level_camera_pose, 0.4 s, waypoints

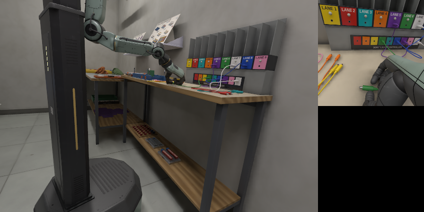R 108 86 1020, -2 87 50, 100 0 4, 10, tips 23 35 128, 24 76 130, 7 53 89, -13 49 80. Base. Camera 934, 2 23 97, 100 -7 0
R527522505498587550600500504010t500500500i500500500m500500500r500500500 B500500500

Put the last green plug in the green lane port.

R527522505498587550600500504004t499505500i500495500
